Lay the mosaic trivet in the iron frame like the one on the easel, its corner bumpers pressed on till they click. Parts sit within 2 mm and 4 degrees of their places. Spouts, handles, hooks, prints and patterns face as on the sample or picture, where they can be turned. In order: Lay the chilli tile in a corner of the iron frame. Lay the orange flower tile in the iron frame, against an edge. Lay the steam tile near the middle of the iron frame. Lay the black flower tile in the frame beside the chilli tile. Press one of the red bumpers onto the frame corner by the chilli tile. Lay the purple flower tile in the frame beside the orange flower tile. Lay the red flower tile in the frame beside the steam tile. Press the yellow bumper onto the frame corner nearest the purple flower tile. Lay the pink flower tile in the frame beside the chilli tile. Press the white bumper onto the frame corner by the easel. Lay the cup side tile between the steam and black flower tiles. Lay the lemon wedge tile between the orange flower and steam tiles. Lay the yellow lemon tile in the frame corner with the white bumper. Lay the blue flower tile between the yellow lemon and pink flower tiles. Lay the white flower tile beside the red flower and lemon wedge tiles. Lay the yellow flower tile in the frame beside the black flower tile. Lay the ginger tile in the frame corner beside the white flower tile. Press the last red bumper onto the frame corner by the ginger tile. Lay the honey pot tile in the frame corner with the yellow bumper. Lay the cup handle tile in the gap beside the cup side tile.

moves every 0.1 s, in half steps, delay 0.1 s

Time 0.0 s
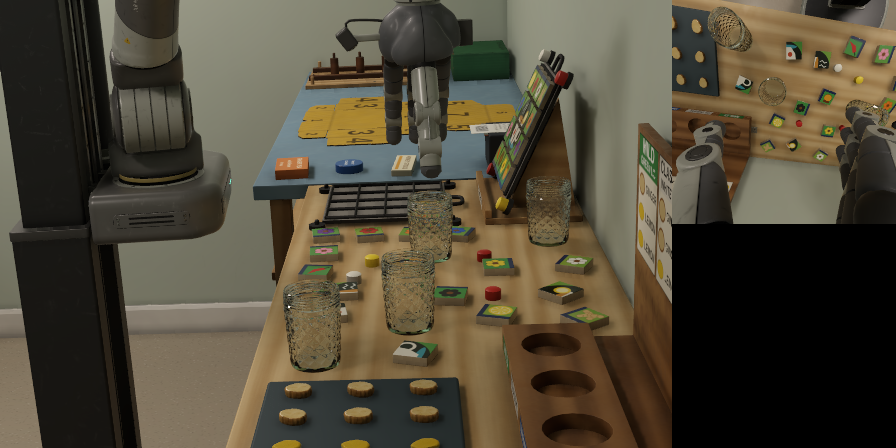C517 R524582594500600500498500600152t500408676i530590678m500590678r470590678e439502642

hold
Ri500503499r500503499
Ri500513494r500513494
Ri500520490r500520490
Ri500527483r500527483
Ri500521485r500521485
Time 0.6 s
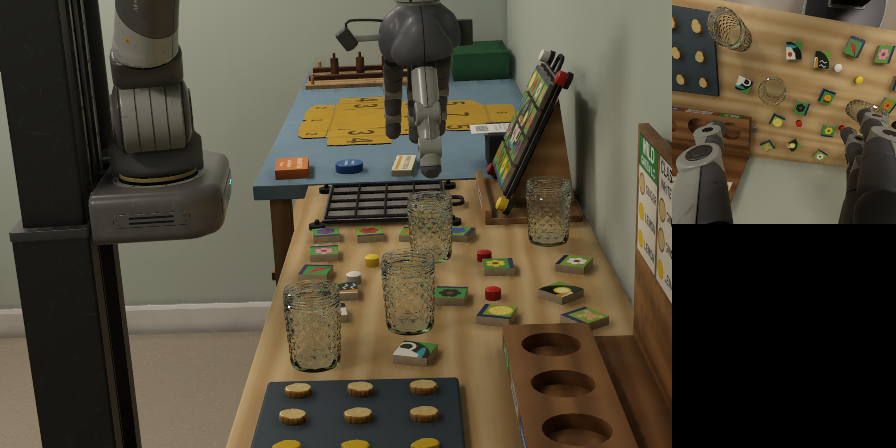C517 R524582594500600500497500600152t500407676i530611668m500590678r470611668e439502642

Ri500513490r500513490
Ri500507494r500507494
hold
Rt500501500i500501499m500499500r500501499
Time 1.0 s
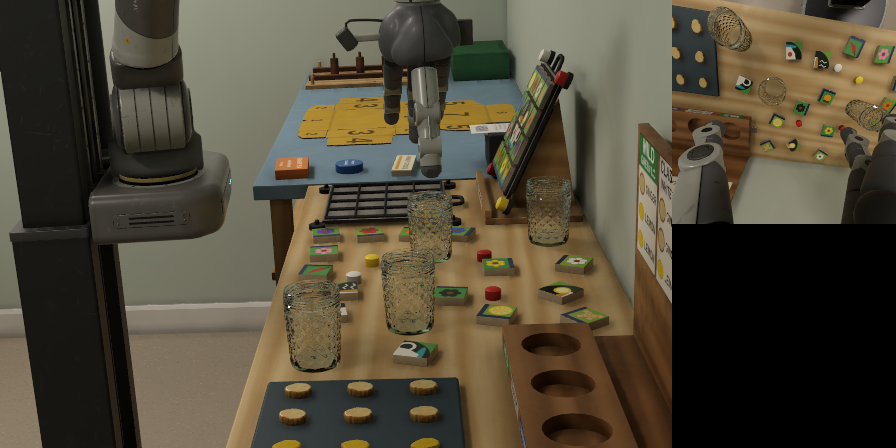C517 R524582594500600500497500600152t500407676i530624657m500590678r470624657e439502642

R493500510500502500500t500509500m500491500
R483500521500504500500t500512500m500488500
R465500544502506499500t500511499m500489499
R448504566502510499500t500509499m500490499
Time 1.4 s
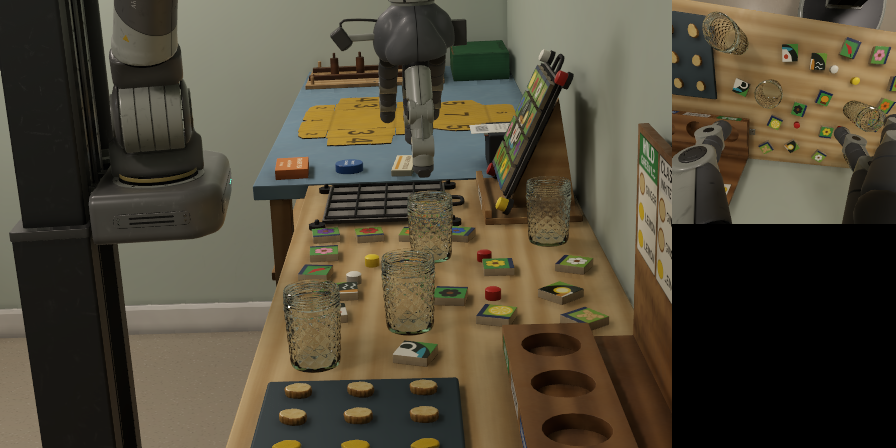C517 R520583599500600501500499600135t500419676i530625657m500578678r470625657e435499648

R437510580502512499500t500507500m500489500
R432516584503514501500t500507500m500488500
R431524583504514500500t500507500m500488500
R436532583504512500500t500507500m500488500
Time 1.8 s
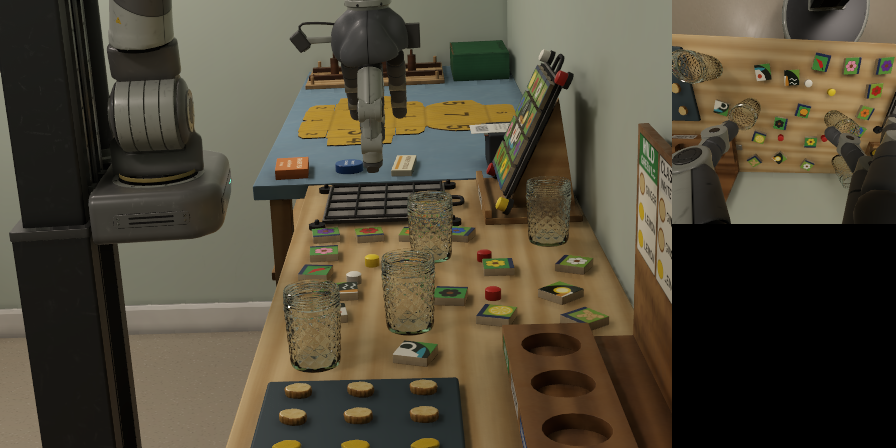C517 R506586617501600502510498599113t500427676i530625657m500563678r470625657e430490674

R439544579504512500500t500508500m500488500
R443556573504512500500t500508499m500488500e497498589
R450570561503510501500t500509499m500488496e491502554
R457584552503508501500t500509500m500488491e495502528
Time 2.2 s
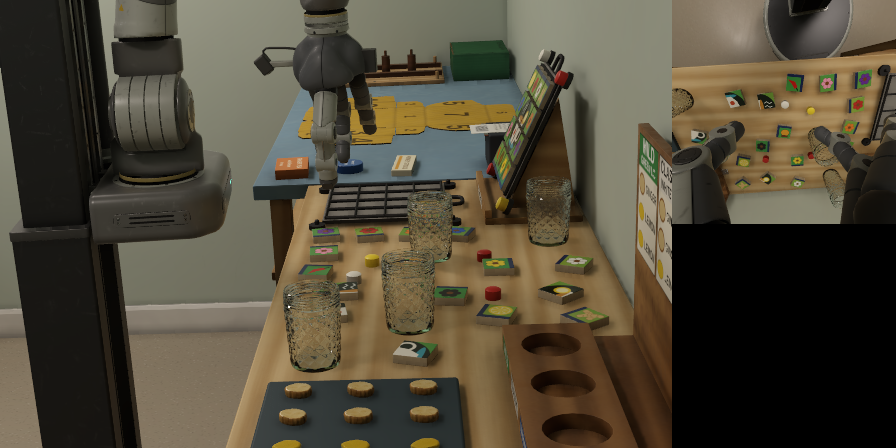C517 R493599633502600503519496598088t500436676i530625657m500548677r470625657e429489695

R467592539503506501500t500510500m500487484e503500497
R478596525503504501500t500510500m500495492e505498461
R489584514t500510500m500496493
R497558508t500511494m500498496
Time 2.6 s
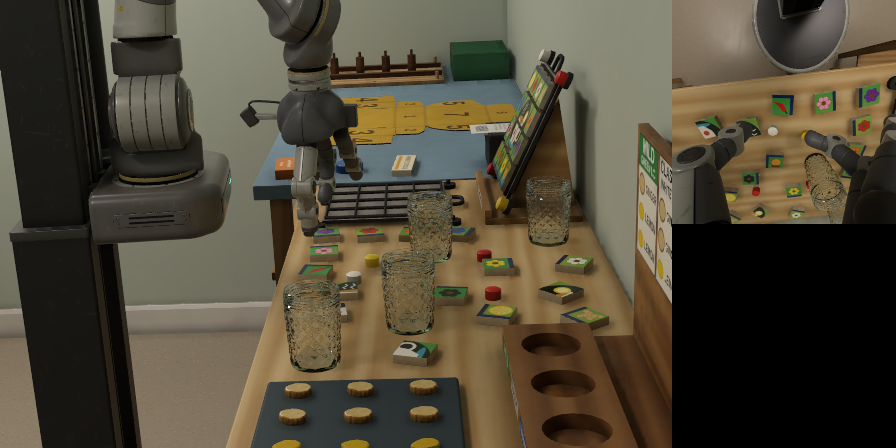C517 R488619639501600505523495597066t500447676i530625657m500536664r470625657e430489689

R500530504t500512488m500498496
R500512500t500512484
Rt500510492i500499501m500496498r500499501
Rt500511501i500495505m500485494r500495505
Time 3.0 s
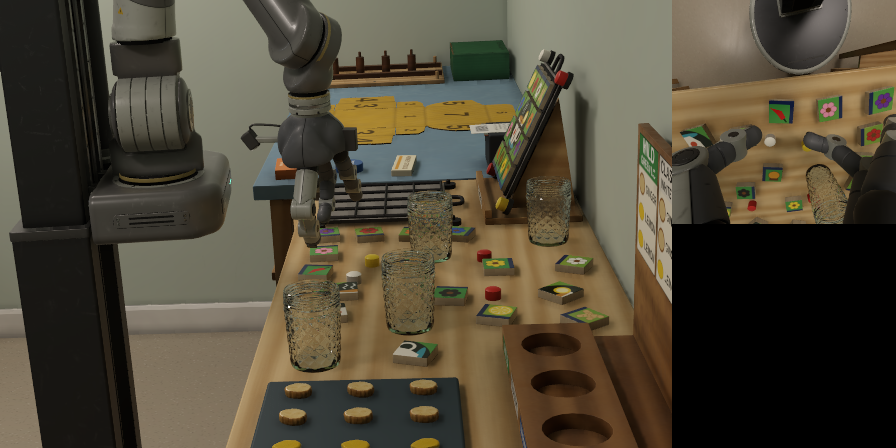C517 R488623639501600505522495597047t500463662i530625657m500534660r470625657e430489684

Rt500498501i500500499m500501500r500500499
Rt500499496i500501499m500503501r500501499
Rt500497494i500504496m500508503r500504496
Ri500503497r500503497
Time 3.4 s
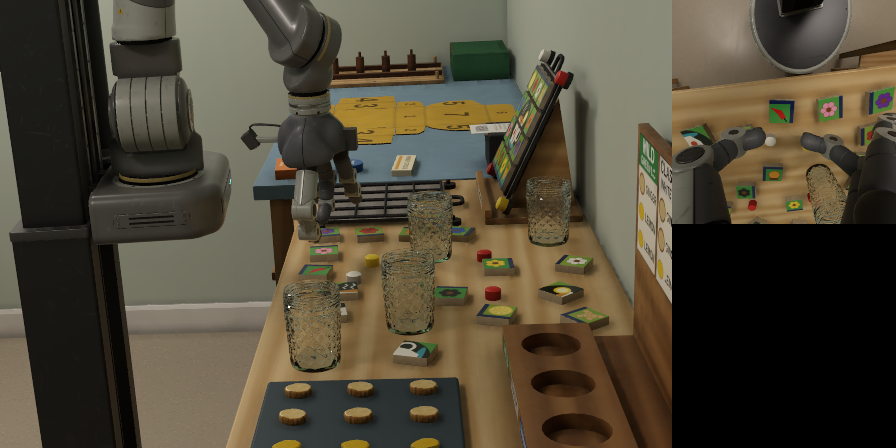C517 R488623639501600505522495597043t500465659i530621660m500532659r470621660e430489685

Ri500504496r500504496
R496510502i500503497r500503497
R490524502m500501500
R489534500i500503497r500503497
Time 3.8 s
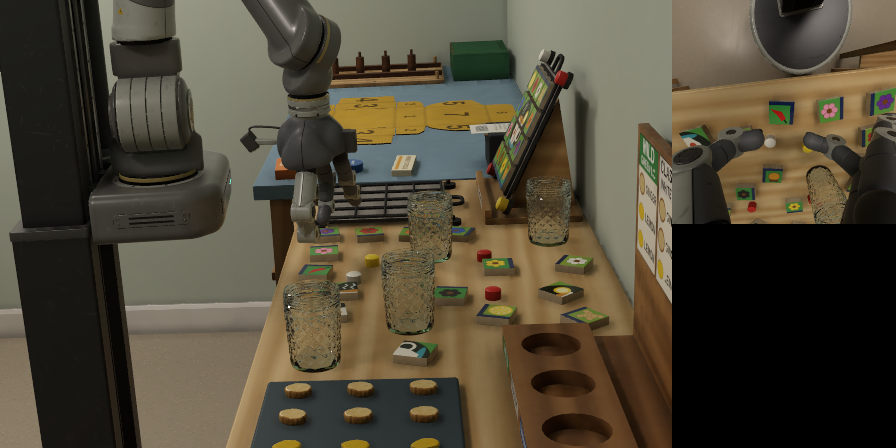C517 R487625640501600505522495597047t500464657i530620661m500534660r470620661e430489683

R496538500
R498530501i500503497r500503497
R500512500
Ri500503497r500503497
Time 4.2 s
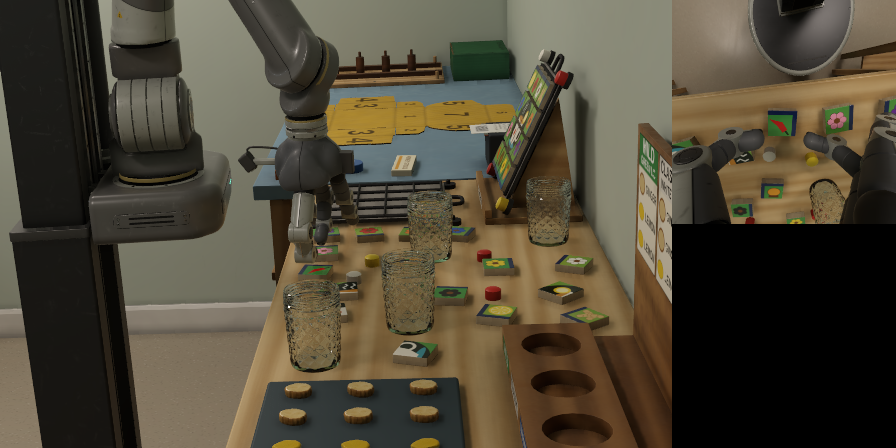C517 R486631639501600505522495597047t500464657i530619662m500534660r470619662e431490676

Ri500503497r500503497
Ri500506494r500506494
hold
hold
R500508500
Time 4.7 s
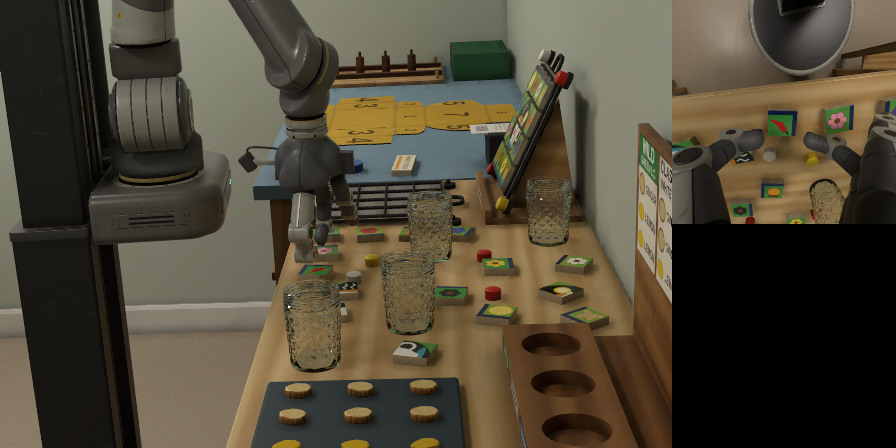C517 R486631640501600505522495597047t500464657i530619662m500534660r470619662e431490676

R500516500500498500500
R500526500
R499532498
R500530500
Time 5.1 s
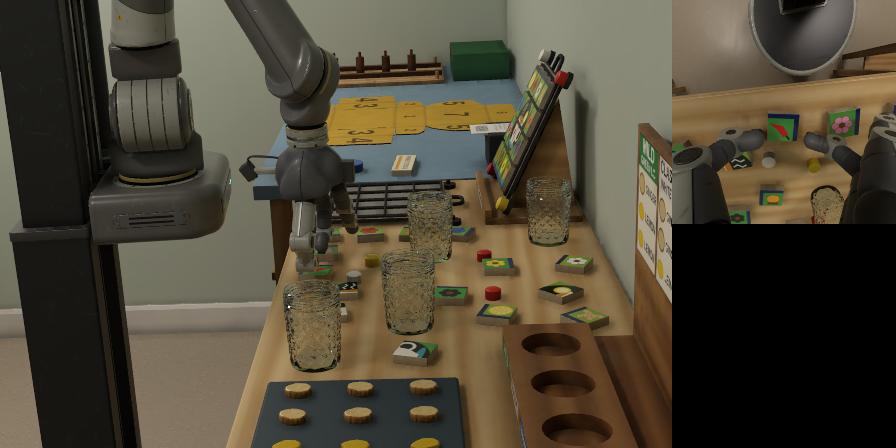C517 R486637639501600505521495598047t500464657i530619662m500534660r470619662e432491669

R500520500
R500508500
hold
R500500500
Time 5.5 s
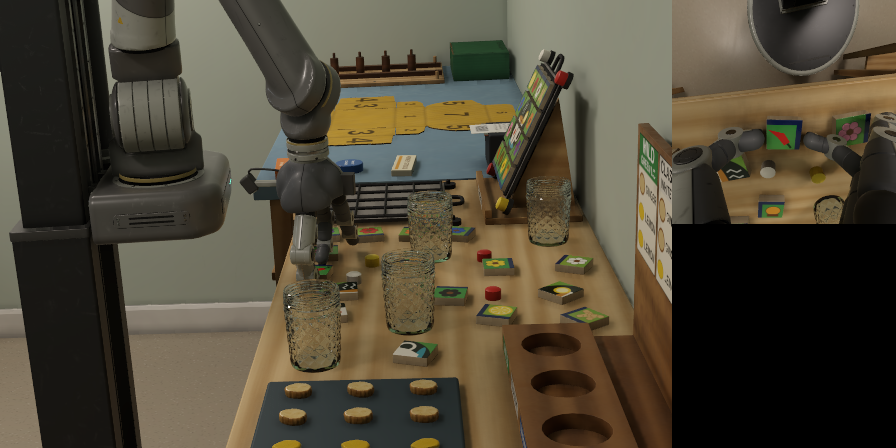C517 R486639639501600505522495598047t500464657i530619662m500534660r470619662e432492665

hold
Rt500503500m500496500
Rt500504500m500495500
Rm500495500
Rt500506500m500495500
Rm500495500
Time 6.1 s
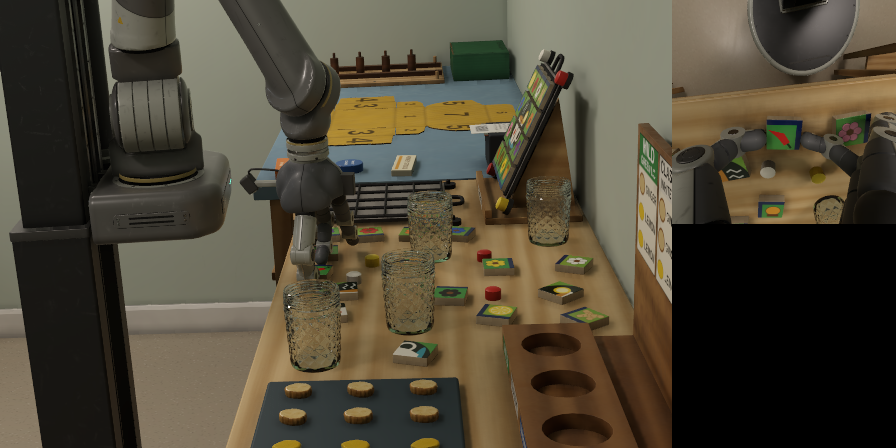C517 R486639639501600505521495598039t500467658i530619662m500530660r470619662e432492665

Rt500501500m500497499
Rt500502499i500504497m500495498r500504497
Rt500503499i500502498m500494498r500502498
Ri500501499r500501499
Ri500499501r500499501
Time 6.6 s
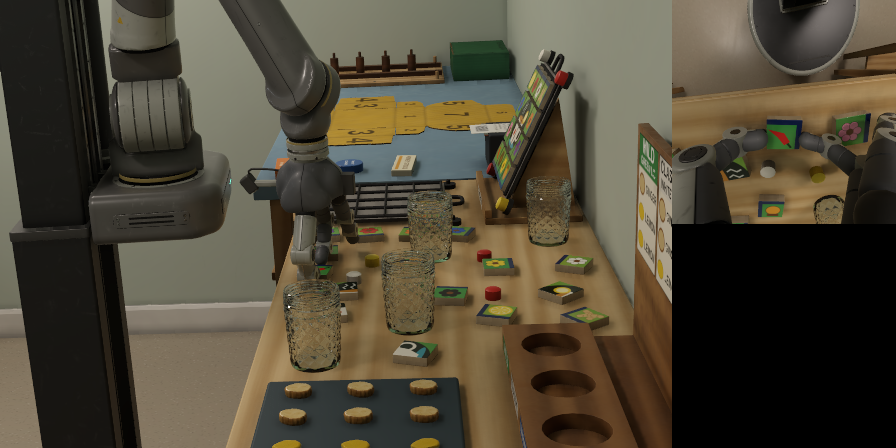C517 R486639639501600505521495598036t500468658i530620661m500528660r470620661e432492666

Ri500496503r500496503
Ri500497502r500497502
R500498500
R501486502i500498501r500498501
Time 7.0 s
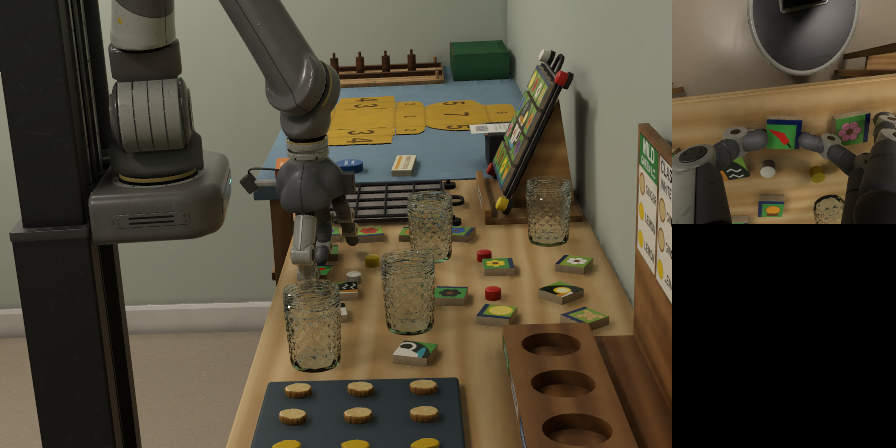C517 R486639639501600505521495598036t500469658i530617663m500528660r470617663e432492666

R505470507
R520456526500498500500t500505498i500497502m500494498r500497502
R537452549i500497502m500493498r500497502
R548460570500496500500i500497503m500492497r500497503
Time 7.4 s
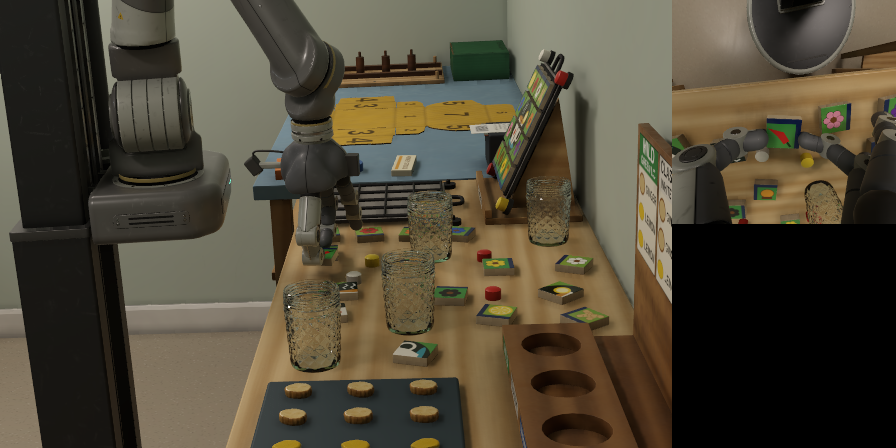C517 R491630645501600505521495598035t500469658i530614665m500528660r470614665e431490677

R554474583500496500500t500506498i500496503m500491497r500496503
R553486590503496501500
R549492592503496501500t500507497i500497502m500490496r500497502
R544496594502496499500t500508497i500496502m500488495r500496502
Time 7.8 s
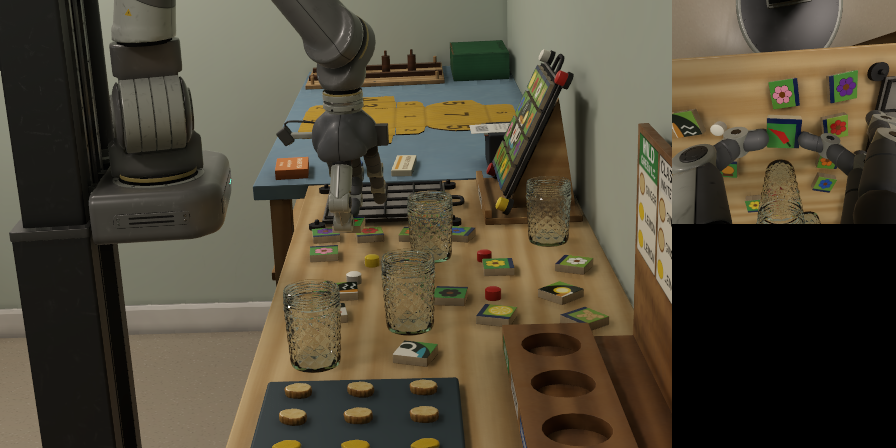C517 R502626664500600505518495598035t500469658i530610668m500528661r470610668e433490683

R539500599502496499500
R532502602502496499500t500509496i500496502m500487494r500496502e514502483
R524502603504496498500i500497502m500486494r500497502e516504482
R517500604504494498500t500510496i500496502m500485494r500496502
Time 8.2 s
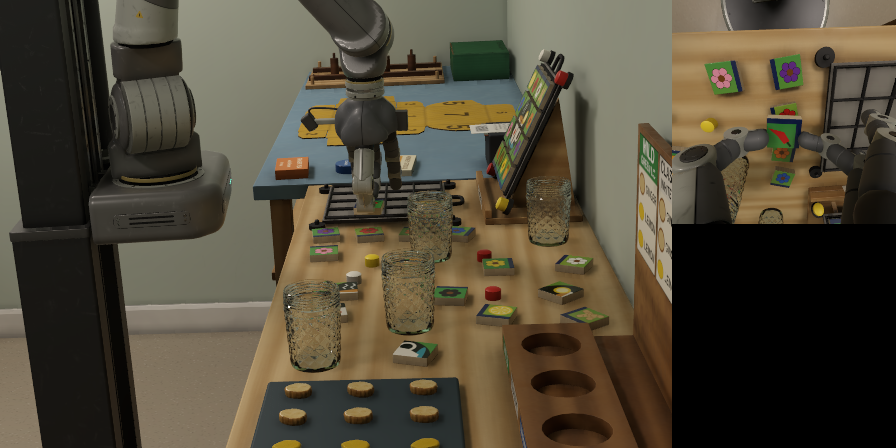C517 R509626689500600505514495599035t500469658i530605671m500528661r470605671e436490680

R511500604502494499500
R503500606502496499500t500511495i500496502m500484493r500496502
R494500605502496499500i500496502m500483492r500496502
R487502604502496499500
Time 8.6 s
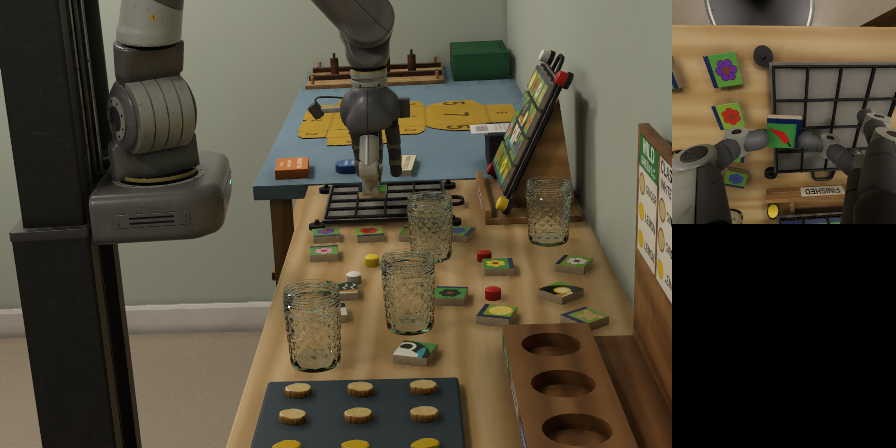C517 R510626710500600505511495599035t500469658i530601673m500528661r470601673e441491680

R482502604504496498500t500512494i500496502m500481491r500496502
R477500602504496498500
R470502601503496501500i500497502r500497502
R468508595503494501500
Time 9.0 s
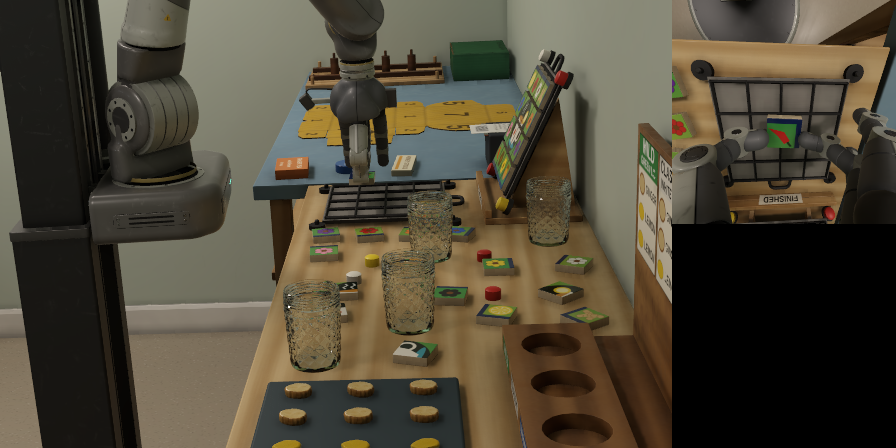C517 R504627733501600506508494599035t500469658i530597675m500528661r470597675e446492682

R468516586
R474522560
R485524531
R496516511
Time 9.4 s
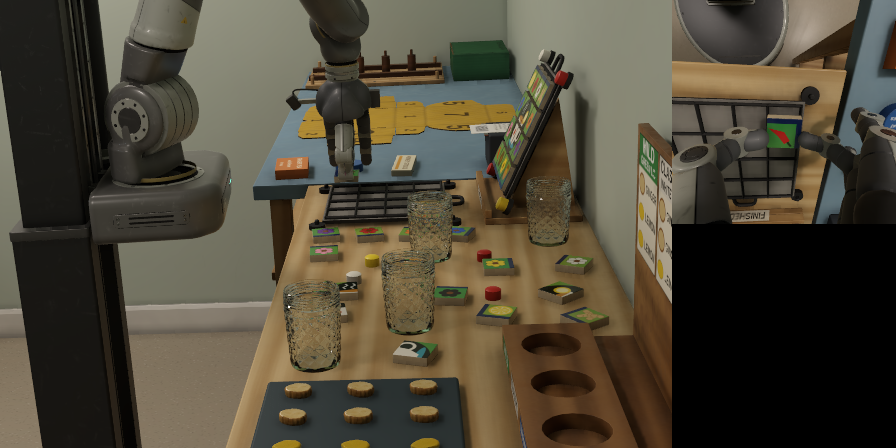C517 R499631746500600506507494600035t500469658i530596676m500528661r470596676e455494685

hold
Ri500499500r500499500
R499498498500498500500
hold
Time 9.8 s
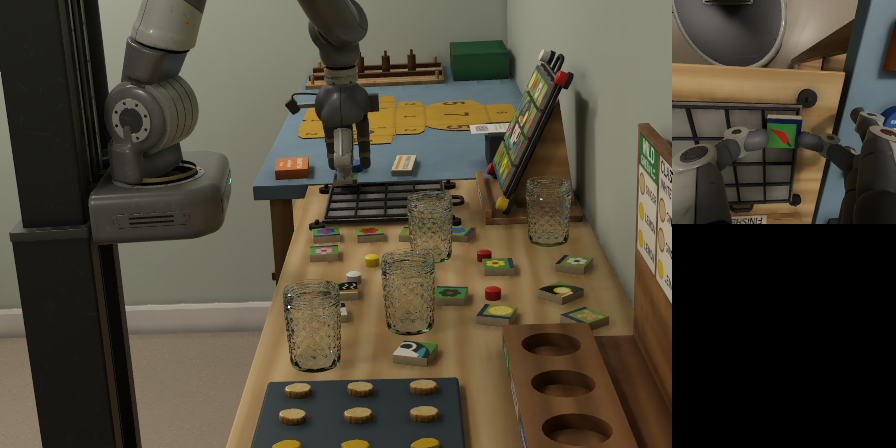C517 R499632747500600507506493600035t500469658i530595676m500528661r470595676e455495685

R500500500
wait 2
R501504497497500499500
R500510496496500500500
R500516496
